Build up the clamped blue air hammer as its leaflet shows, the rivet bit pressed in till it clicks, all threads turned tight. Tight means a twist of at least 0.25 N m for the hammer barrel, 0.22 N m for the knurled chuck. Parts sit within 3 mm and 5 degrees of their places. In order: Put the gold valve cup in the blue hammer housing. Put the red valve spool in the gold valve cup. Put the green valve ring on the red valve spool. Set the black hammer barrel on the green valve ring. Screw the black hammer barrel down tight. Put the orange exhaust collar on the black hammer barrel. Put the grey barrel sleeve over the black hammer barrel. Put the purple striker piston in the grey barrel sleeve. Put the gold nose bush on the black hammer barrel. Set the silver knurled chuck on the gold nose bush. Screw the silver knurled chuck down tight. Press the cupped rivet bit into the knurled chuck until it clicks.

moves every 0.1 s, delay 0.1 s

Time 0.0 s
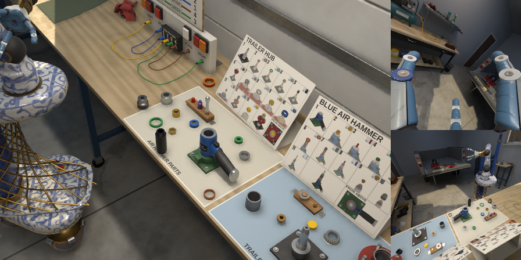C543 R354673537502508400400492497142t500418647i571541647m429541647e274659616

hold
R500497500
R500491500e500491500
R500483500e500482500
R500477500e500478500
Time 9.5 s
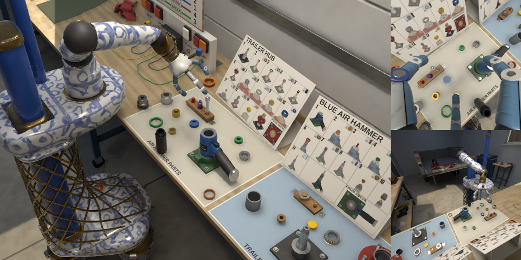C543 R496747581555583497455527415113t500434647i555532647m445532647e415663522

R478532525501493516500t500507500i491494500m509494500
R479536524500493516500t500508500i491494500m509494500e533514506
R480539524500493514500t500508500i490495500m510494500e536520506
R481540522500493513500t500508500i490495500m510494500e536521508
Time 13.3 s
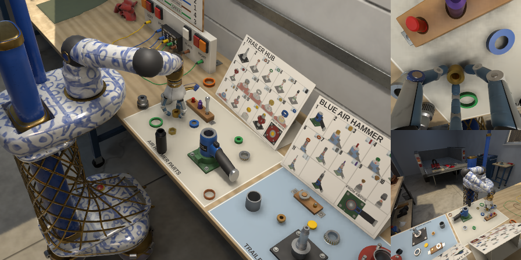C543 R474802606500600500472500404036t500476647i523513647m476513647e459694539

Rt500499499i501500500m504498500
Rt500507497i493496497m507496497
Rt500514494i485491492m514492493
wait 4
R500488499
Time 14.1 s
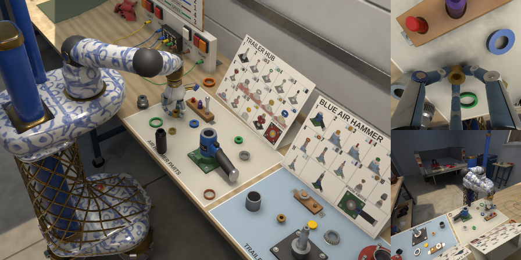C543 R474802606500600500472500404028t500480646i520512646m481511646e459694539

R502475496500501500500
R506468488500504500500e483478489
R510464479500507500500e477478484
R513462472500510500500t500513494i484490492m514491492e472477481
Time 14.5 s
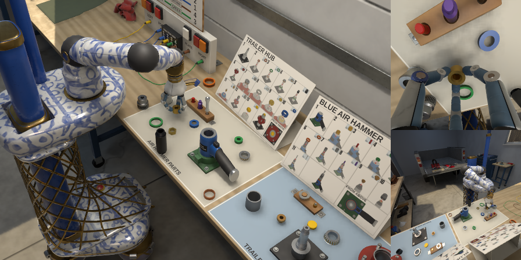C543 R475793603500600500469500405028t500480646i520512646m481511646e454687537

R515461468500511500500t500514494i483489491m516490491e470477482
R515461466500511501500t500516493i481488490m518489490e470480484
R516461466500510501500e472482487
R517463465499510500500e475485490
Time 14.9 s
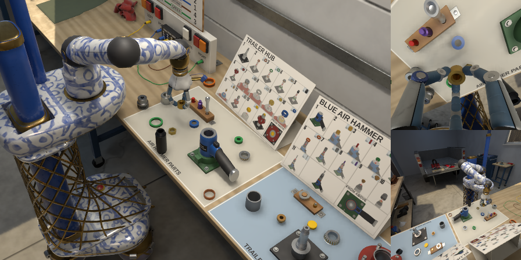C543 R482776590500600500455500411027t500480646i520512646m481511646e441677528

R517465463499511500500e477488491
R518470461500511500500e481492493
R520476458500511500500e485496493
R522488455499511500500e492503493
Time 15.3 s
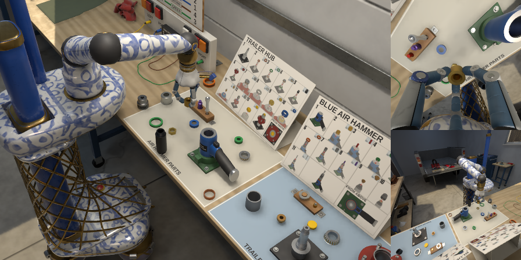C543 R489760574500600501441501419027t500480646i520512646m481511646e430672523

R522500453499511500500
R521508454499510500500
R520510458499508500500
R516509467499506500500
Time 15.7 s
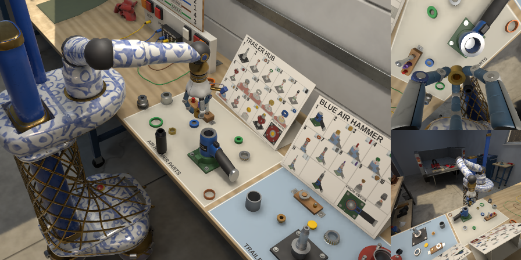C543 R499759554500600501428500430027t500480646i520512646m481511646e428675520

R511508476499505500500
R506504487
hold
hold
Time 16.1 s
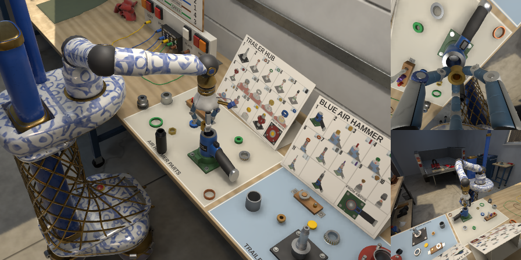C543 R505762543499600500424500435027t500480646i520512646m481511646e430679519

hold
hold
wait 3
R500500500
R501502501
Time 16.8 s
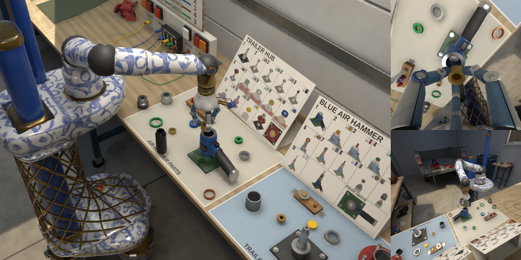C543 R505762543499600500424500435027t500480646i520512646m481511646e430679519

R502503501500500499500
R503504501
R503504501
R503504501
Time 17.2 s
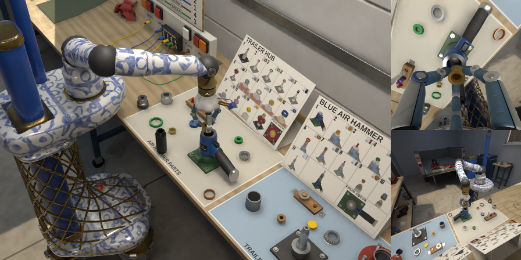C543 R506763543500600500424500435027t500480646i520512646m481511646e430679519

R503504501
R503504501500500499500
R503503501
R502504501e502507498
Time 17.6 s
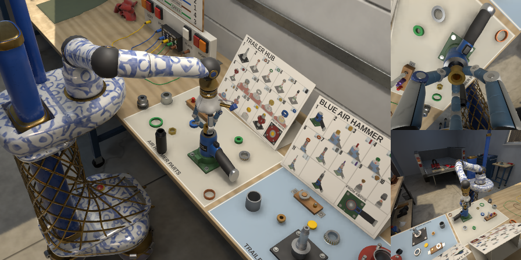C543 R507765544501600500424501435027t500480646i520512646m481511646e432681519

R501505501e501507498
R500505500e501504499
R500504500e501503499
R500505500e501502499
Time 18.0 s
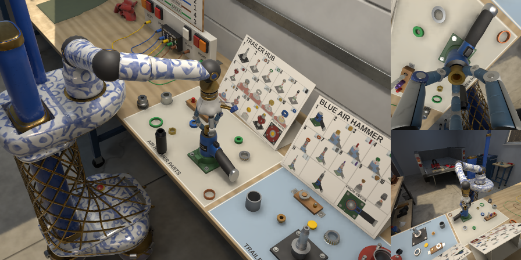C543 R508768544501600500424501435027t500480646i520512646m481511646e433683519

R500505500e501502500
R500505500e501502500
R500499500
hold
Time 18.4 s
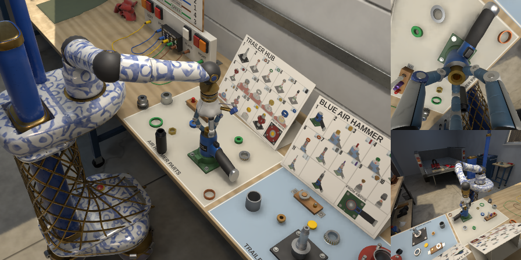C543 R508769544501600500424501435027t500480646i520511646m482511646e433684519

hold
hold
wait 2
Rt500512495i485490492m515492492
Rt500505499i494496498m506497498
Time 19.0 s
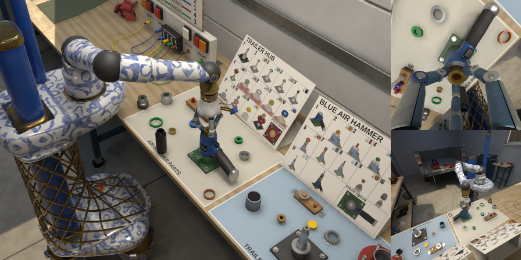C543 R508769544501600500424501435027t500480646i520511646m482511646e433684519

R500500500t500499500i500501500m499500500
Ri501501500m499500500
Rt500498500i501501500m498501500
Ri502501500m498501500
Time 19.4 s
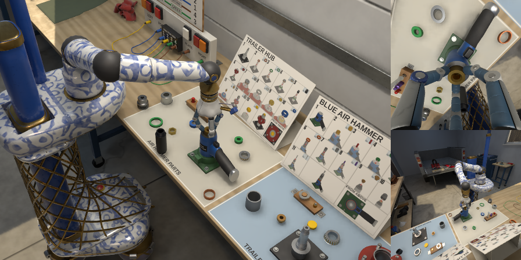C543 R508769544501600500424501435031t500478647i521512647m480511646e433684519

Rt500494499i504502500m495503500
Rt500491499i508504500m493504500
Ri508505500m492504501
Rt500496500i507504500m493504501
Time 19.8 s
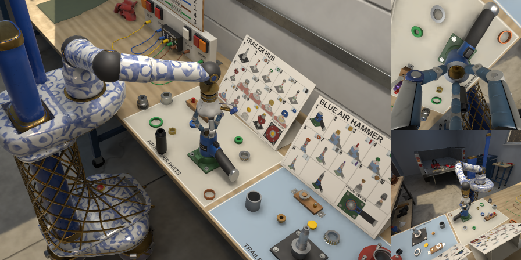C543 R508769544501600500424501435042t500471646i526515646m476514646e433684519

Ri503502500m494503501
Ri498499500m500501500
Rm502499500
hold
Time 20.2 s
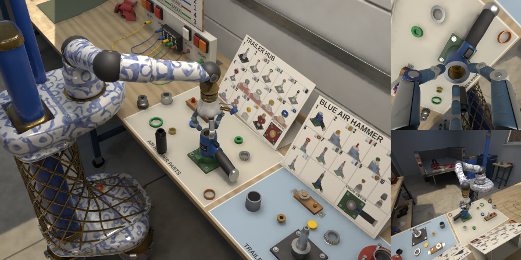C543 R508769544501600500424501435051t500469646i530517647m470517647e433684519

hold
R500487501500499499500m501499500
R500476502499497497500
R497475510498493495500
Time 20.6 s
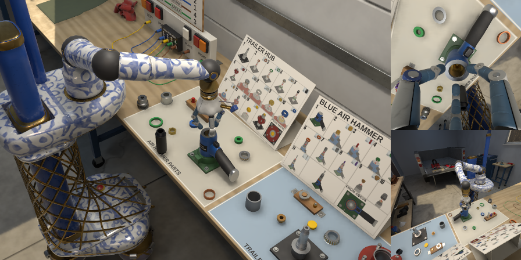C543 R508765544502600500424502434047t500469646i527516646m473516647e432683519

R495481520497488493500t500502500i498499500m503498500
R494489527496485492500t500504500i496498500m505497500
R494494531496485491500t500504500e492490501
R493497532497485491500t500504500i496498500m504498500
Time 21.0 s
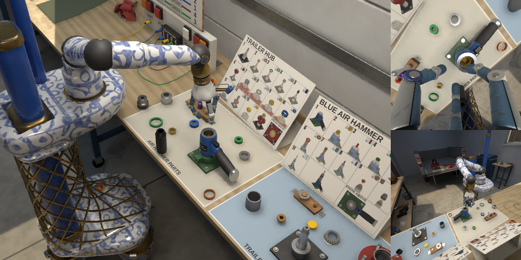C543 R506759553514599496438506421041t500471646i525515647m476514647e427675520

R493499532497484491500t500501500i498499499m503499499
R493499532496484491500t500506498i492495497m509495496
R493499532496484491500t500501500i499499500m502499500
R493500531496485491500t500505499i493496498m507496498e500494504
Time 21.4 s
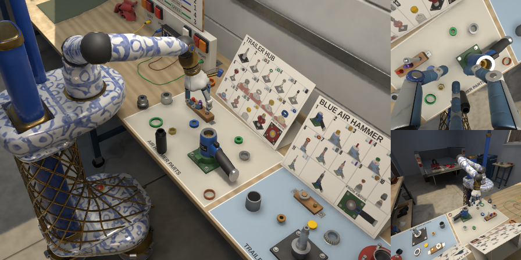C543 R503758567529596495460508409030t500476646i520512645m482511645e425670521

R493500531496484492500t500499501i502501502m496502502e502496504
R493502532497483493500e505497505
R493504533497483495500e510499506
R493505533496483500500e516501509
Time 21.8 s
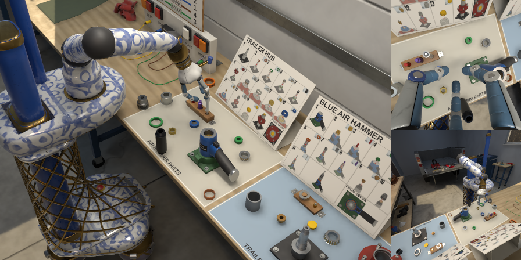C543 R500759581541591499485505401031t500476646i520512646m481511646e427668524

R494507533496483504500e520503511
R494509531497483507500e522506512
R495510529497484509500e524509512
R496511528497485509500e526511513
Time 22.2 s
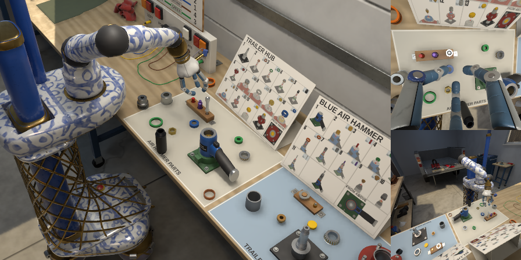C543 R497762595534594503511500401033t500476646i521512647m479512647e435669529

R496513527497485509500e527513515
R495516527497484510500e528516516
R495518526496484510500e528518518
R496520525496485510500
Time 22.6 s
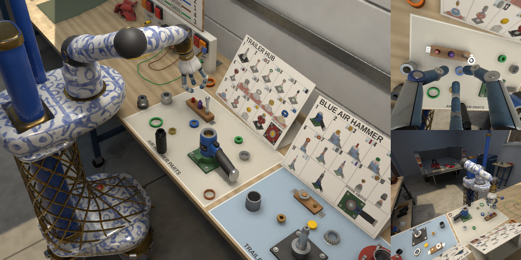C543 R494769608519598504534498406033t500476646i521512647m479512647e447675536

R496521524497485510500
R496522523497485509500
R497523521497486507500
R498520517498488505500
